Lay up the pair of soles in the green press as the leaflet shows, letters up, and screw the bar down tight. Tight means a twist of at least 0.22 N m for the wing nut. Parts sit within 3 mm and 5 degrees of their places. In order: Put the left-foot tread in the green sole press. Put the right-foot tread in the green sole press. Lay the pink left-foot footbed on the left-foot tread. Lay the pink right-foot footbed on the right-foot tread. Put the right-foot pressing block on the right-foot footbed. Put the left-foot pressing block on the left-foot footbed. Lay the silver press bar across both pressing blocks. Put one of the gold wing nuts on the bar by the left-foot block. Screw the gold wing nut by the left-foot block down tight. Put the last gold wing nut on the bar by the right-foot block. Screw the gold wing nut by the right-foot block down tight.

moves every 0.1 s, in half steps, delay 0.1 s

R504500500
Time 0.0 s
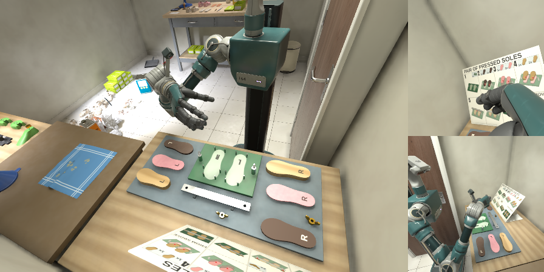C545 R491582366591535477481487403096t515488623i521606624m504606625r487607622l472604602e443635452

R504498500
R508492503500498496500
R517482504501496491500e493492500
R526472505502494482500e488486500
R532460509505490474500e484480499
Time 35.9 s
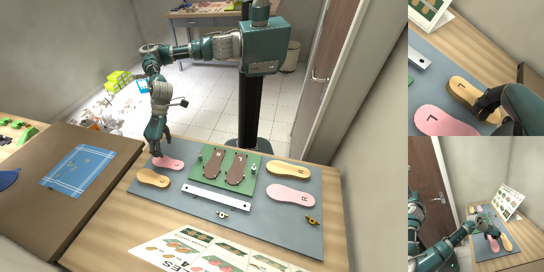C545 R443637377500600499463499407060t515509624i524584625m506584625r490540566l479539560e426583478

R517562478499500502500
R511550490
R507536497
R502526501
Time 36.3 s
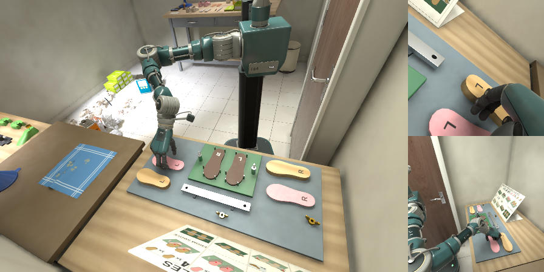C545 R446649372499600499463499407060t515509624i524584625m506584625r490540566l479539560e426582472

R502518501
hold
R503502502
hold
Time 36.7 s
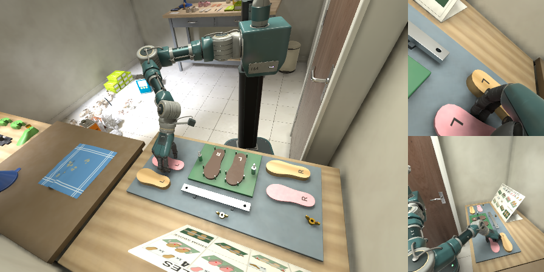C545 R446652372499600499463498407060t515509624i524584625m506584625r490540566l479539560e426583472

hold
Rt500504500i500497500m500496500
Rt500509500i500491500m500491500
Rt500512500i500488500m500488500
Rt500512500i500488500m500488500
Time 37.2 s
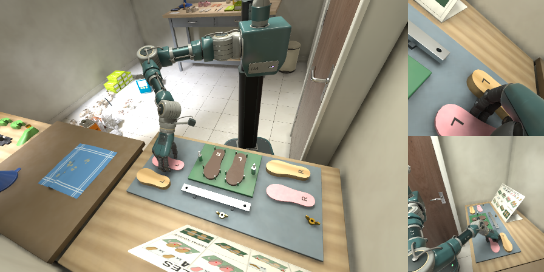C545 R446652373500600499463499407047t515514625i524576625m506576626r490540566l479539560e426583471

Rt500507500i500488500m500491500
Rt501507499i500499500m500498499r500500499l500500499
Rt501516497i499498498m500495497r500500497l500500497
Rt502523496i499495498m500493497l501500497
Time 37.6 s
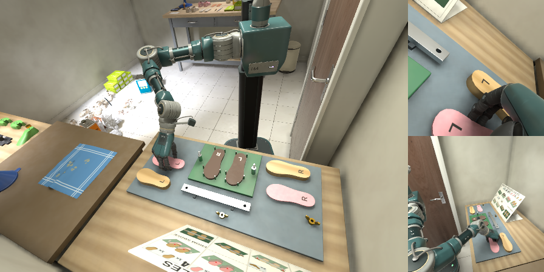C545 R446652372499600499463499407043t515515625i524573626m507574626r490540565l478540559e426583471

R502494501499498502500t502521496i499493498r500500497
R502468501499496502500t502522496i499489498m499488497r500500497l501501498
R507438500500488500500t501521496l500500498
R524408499500468500500r500500497l500500498
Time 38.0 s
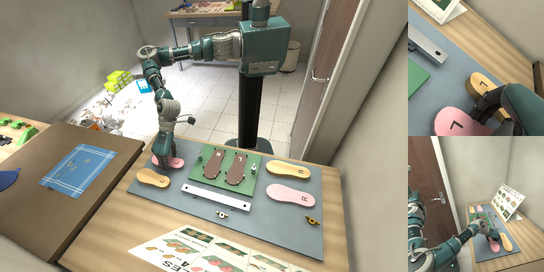C545 R446647372499600499467498406042t515517624i523573625m506574625r490540561l479540555e426582473

R549400494500448500500r500500497l500500498
R580422490500438500500
R603454488500436500500r500501497l500501498
R614480485500434500500
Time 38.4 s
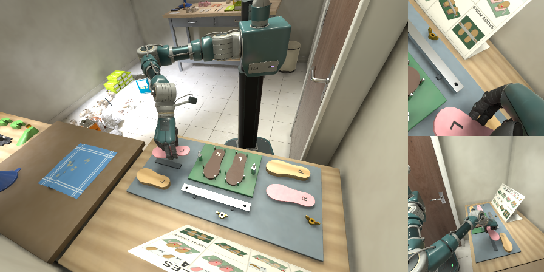C545 R461631370499600498506498400042t515516624i523573625m506574625r490540558l479540553e426581471

R614490485501434498500
R611496486501434498500r499501499l500501499
R610496488499434497500
R611496486498434499500
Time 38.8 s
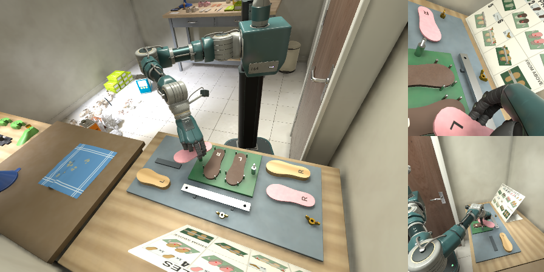C545 R483630367500600499550499413042t515516624i523573625m506574625r490542556l478542552e428579459

R614496485500436500500r500502499l500500499
R618502486500436500500e538468408
R616512486501436498500e542472408
R594536487498444499500e543496418
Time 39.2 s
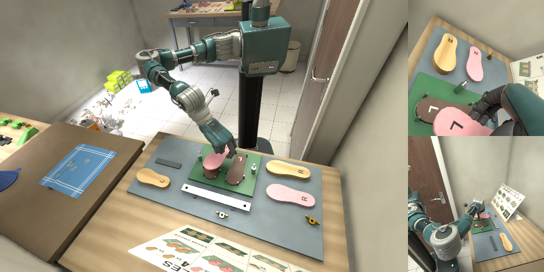C545 R506630364500600499583499444042t515516624i523573625m506574625r490543556l478542551e435575440

R568562494501456498500e537524436
R534564498500474500500
R512546503
R502524504
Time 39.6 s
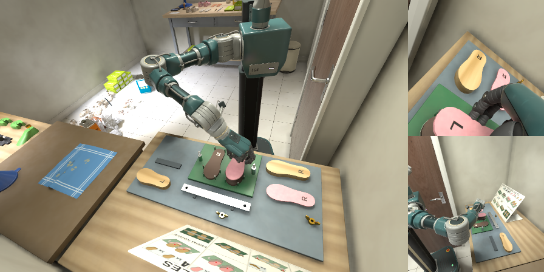C545 R515642363501600500593499463042t515516624i523573625m506574625r490543556l478542551e441579431

R501508503
hold
Rt500521496
hold
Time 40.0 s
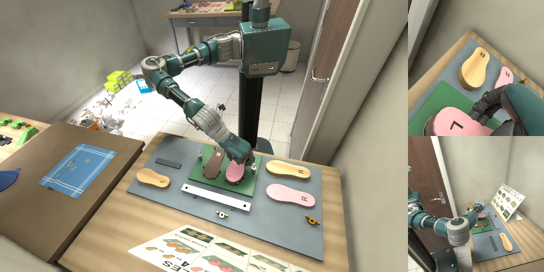C545 R515643363501600500593499463042t515516624i523573625m506574625r490543556l478542551e441580431

R502502504498502499500
R504504505497502501500
R503506507497502501500
R502504504497502501500
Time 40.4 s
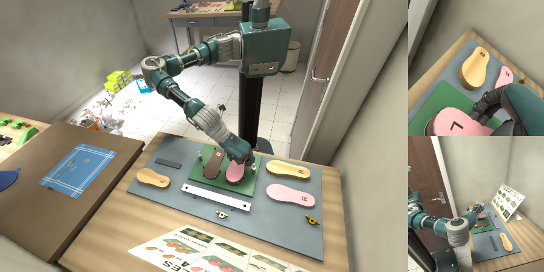C545 R515644363501600498593499462042t514516624i523573625m506574626r490543556l478542551e440580432

R501506503
R501508503
R503510502499500502500
R503508502
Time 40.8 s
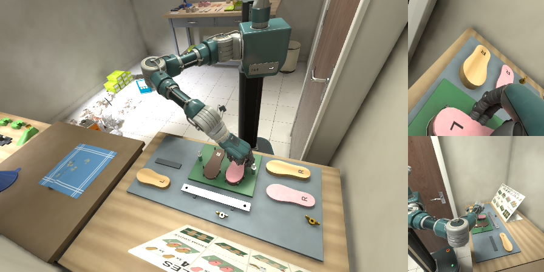C545 R515646363501600497592499461042t514516624i523573625m506574626r490543556l478542551e440580432

R503506502
R501508503
R501510503
R502510501
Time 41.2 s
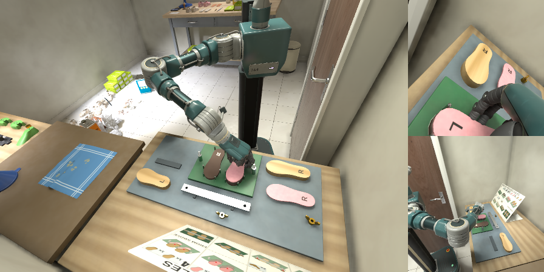C545 R515648363500600497592499461042t514516624i523572625m506574626r490543556l478542551e440581432

R502508501
R503506502
hold
hold
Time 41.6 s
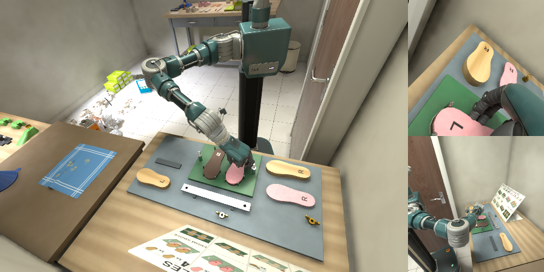C545 R515649363500600497592499461041t514516624i523572625m506574625r490543556l478542551e440582432

Rt501520496i499491498m500489497
Rt500510499i500496500m500495499
Rt500499500i500501500m499500500
Rm500501500
Rt500499500i500502500m500502500
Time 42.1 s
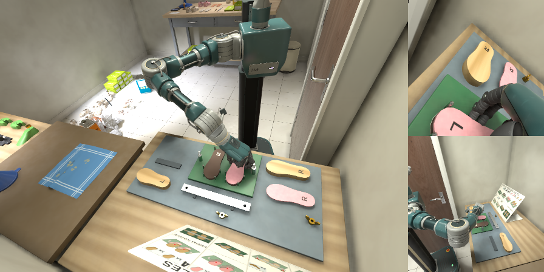C545 R515649363500600497592499461045t514514624i523574625m506575626r490543556l478542551e440582432

Rt500499500i500502500m500503500
Rt500497500i500503500m500504500
R502500501t500493500i500509500m500511500r500499502l500499501
Rt501495500m500512499r500498506l501498505
Rt501498500i500506500m500512499r500498504l501499504
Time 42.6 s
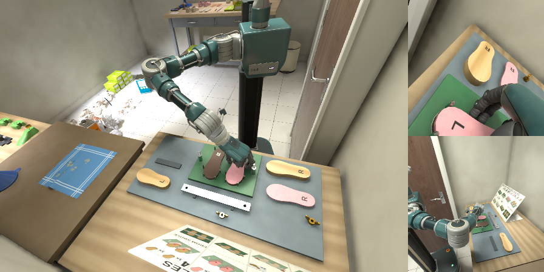C545 R515649364500600497592499462057t514509625i524582625m507580625r490542558l478540552e440582432

Rm500510499r500499506l501499503
Rm499509500r500499505l501498503
Rr500499505
R507480497r500500502l500499502
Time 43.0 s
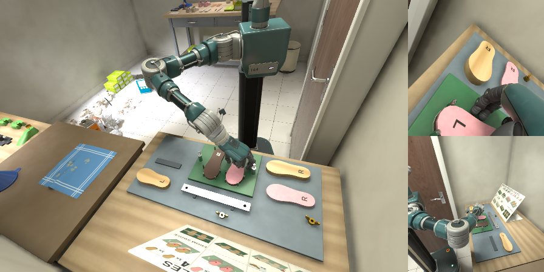C545 R515649364500600497592499462060t515509624i524584625m507584625r490540565l479538557e440582432

R507452497t501501500m498508500r500500501l500500501
R511424490500512500500l500501501
R518410483500528500500m498504500e501456503
R532422476500544500500m499499500l500501501e511450490
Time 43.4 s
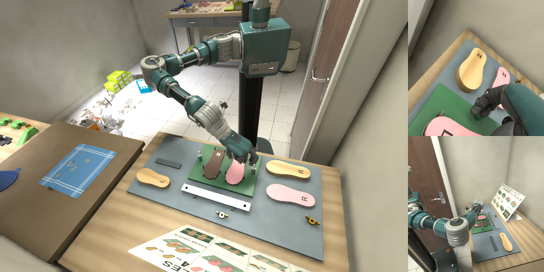C545 R517637362500600497589499455062t515509624i524584625m506589625r490540566l479539558e440577432

R547446468500556500500m499498501e522452476
R554474464500562500500m500495500e538458460
R555490462500564500500m501496500e545464453
R555498462499564497500m501497500e553474446
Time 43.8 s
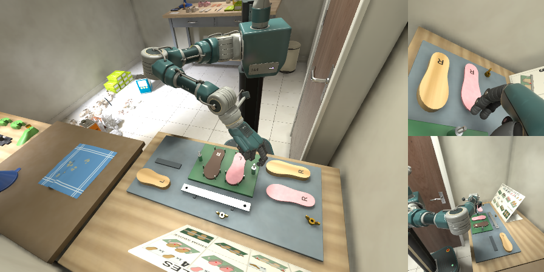C545 R526630355499600498564499423060t515509624i524584625m506586625r490540566l478539559e447568425

R555504462499562497500e560482443
R554506464500562500500
R554506464500564500500
R554506464500564500500
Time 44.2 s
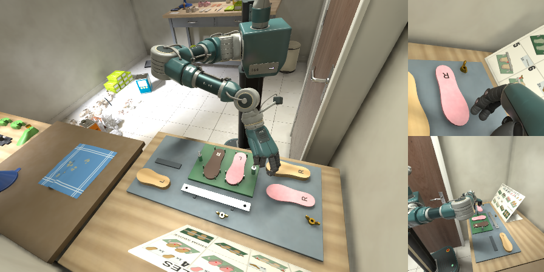C545 R537631347500600498525499403060t515509624i524584625m506584625r490540566l478539559e461565413

R555508462500562500500
R556508460500562500500e602500444
R559510460500560500500e608502450
R553510465500552500500
